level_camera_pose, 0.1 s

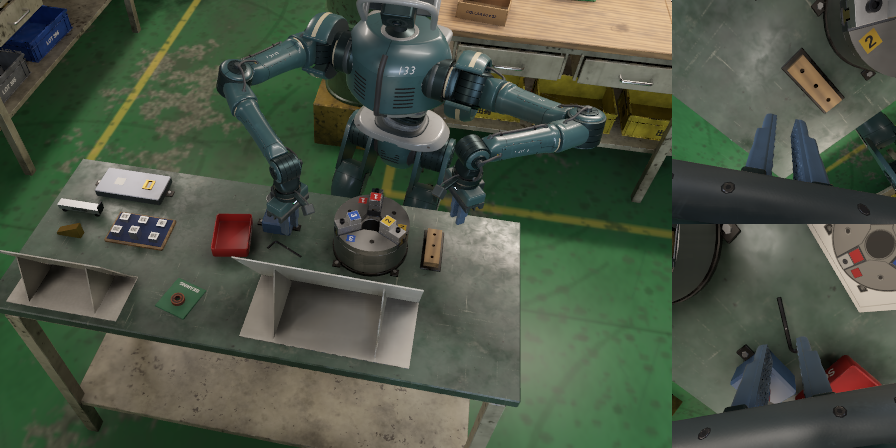R -112 1220 1060, 0 100 0, -60 0 -80, 26. L 306 1122 1011, 0 100 0, -37 0 93, 16. Base. Camera 1326, 1 75 66, 100 -1 0
R472805515500600500440500420026 L576781503500600500463500593016 B500500500

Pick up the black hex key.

R472812515500600499441499419026 L590781501501600500454501589016
